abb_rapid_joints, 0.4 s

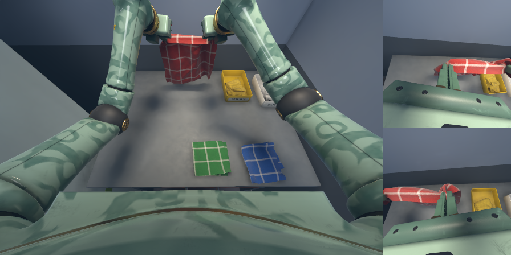R joints 70 10 -41 82 54 -98 59, 695 -77 1088, 74 14 -66, 20 -98 1, 3. L joints 61 -1 -18 85 43 -106 44, 692 109 1090, 73 -15 -66, -20 -98 0, 2. Torso joints 327. Base. Head 0 60. Camera 138 1 1346, 50 0 -87, 0 -100 0
T_ROB_R: MoveAbsJ [70.3,10.0,-41.1,81.6,53.6,-97.9,58.9], vmax, fine, tool0;
T_ROB_R: g_MoveTo 3.2;
T_ROB_L: MoveAbsJ [61.1,-0.6,-18.3,84.6,43.0,-106.0,43.9], vmax, fine, tool0;
T_ROB_L: g_MoveTo 2.0;
Set_torso [326.8];
Set_base [0.0,0.0,0.0];
Set_head [0.0,60.1];

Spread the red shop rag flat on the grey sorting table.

T_ROB_R: MoveAbsJ [62.1,12.9,-41.8,93.5,58.8,-108.2,67.9], vmax, fine, tool0;
T_ROB_R: g_MoveTo 0.0;
T_ROB_L: MoveAbsJ [50.3,-1.8,-16.9,96.8,46.0,-117.6,48.8], vmax, fine, tool0;
T_ROB_L: g_MoveTo 1.5;
Set_torso [325.7];
Set_base [0.0,-0.1,0.0];
